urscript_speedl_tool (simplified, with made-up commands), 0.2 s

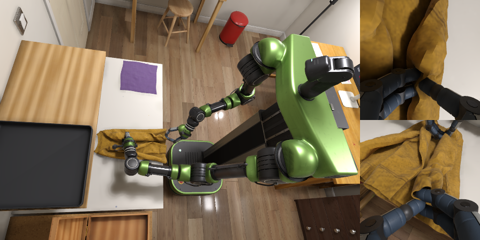R 228 1207 422, -81 54 -22, -46 -35 82, 0, tips 0 -2 140, 12 3 144, -12 4 144. L -15 1205 394, -19 80 56, -3 -58 81, 0, tips 0 6 141, 12 -8 144, -12 -7 144. Base. Camera 2041, 23 89 40, 97 -25 0

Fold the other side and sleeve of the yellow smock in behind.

right: speedl(in_tool([0.008, -0.008, 0.003, 0.06, -0.03, 0.66]), a=5)
right: rq_move(255)
right: set_thumb([0.000, 0.000, 0.000])
right: set_index([0.000, 0.000, 0.000])
right: set_middle([0.000, 0.000, 0.000])
left: speedl(in_tool([0.000, 0.000, 0.000, 0.00, 0.00, 0.00]), a=5)
left: rq_move(254)
left: set_thumb([0.000, 0.000, 0.000])
left: set_index([0.000, 0.000, 0.000])
left: set_middle([0.000, 0.000, 0.000])
set_base([0.000, 0.000, 0.00])
